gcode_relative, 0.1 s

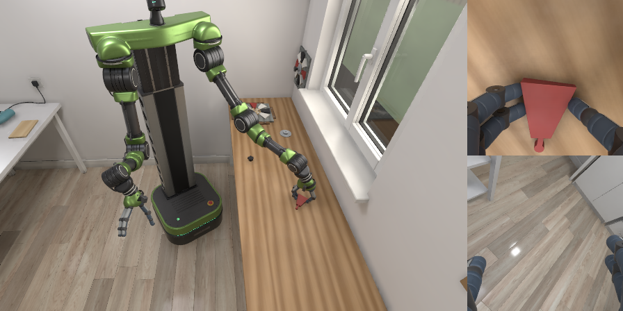R 547 -396 155, 66 -25 -71, 26 -80 53, 126, tips 0 -75 146, 12 74 147, -12 74 147. L 739 386 17, -2 0 -100, 89 45 -2, 46, tips 0 34 145, 12 -32 147, -12 -27 147. Base. Camera 1241 -393 1092, -61 41 -67, 55 84 1

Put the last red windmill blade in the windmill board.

T2 G91 G1 X0.0 Y0.0 Z0.0 A0.0 B0.0 C0.0 S41.2
T2 M100 (thumb) 0.0 -4.3 -1.1
T2 M100 (index) 0.0 3.3 -0.8
T2 M100 (middle) 0.0 2.7 -0.9
